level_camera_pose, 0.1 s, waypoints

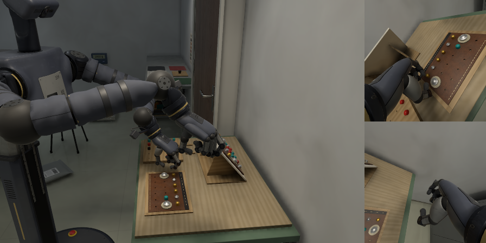R 52 372 639, -1 100 0, 98 0 -20, 28, tips 16 17 107, 16 77 108, 6 43 74, -10 40 66, -21 39 59. L -52 579 908, 0 100 0, -94 0 35, 11, tips 17 -29 106, 18 -65 107, 6 -44 74, -10 -40 66, -21 -40 59. Base. Camera 625, 0 39 92, 100 -1 0
R513593410499600500598500480028t500500500i500500500m500500500r500500500l500500500 L487645477500600500406500535011t500500500i500500500m500500500r500500500l500500500 B500500500

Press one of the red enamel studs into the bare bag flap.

R513593410500600500598500480028t500500499l500500499 L487645499500600500407500536010t498499500i501500500r500501500l500501501
